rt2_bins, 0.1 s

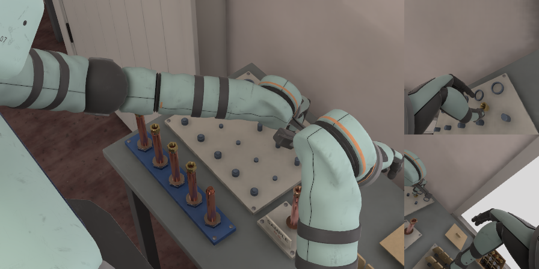R 449 -131 269, 0 0 -100, 100 0 0, 81, tips 13 -10 103, 18 89 104, 3 90 105. L 583 127 43, 0 0 -100, -90 -43 0, 17, tips 13 -19 104, 13 -59 105, 6 -36 62. Base. Camera 2 -404 998, 35 52 -78, 79 -61 -4

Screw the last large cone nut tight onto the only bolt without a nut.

0 128 128 128 128 128 128 0 128 128 128 128 128 128 128 128 128 128 128 128 128 128 128 201 128 128 128 128 128 128 128 128 128 128 128 128
